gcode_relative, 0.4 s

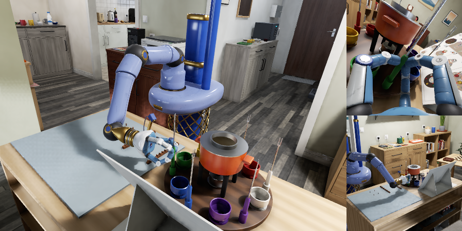R 552 395 109, -19 98 -3, 98 19 -2, 6, tips 0 -16 132, 8 6 130, -4 5 131. Base. Camera 1036 734 531, -73 -53 -44, -61 79 6

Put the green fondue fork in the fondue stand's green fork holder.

G91 G1 X0.0 Y0.1 Z-11.4 A0.0 B0.0 C0.0 S0.0
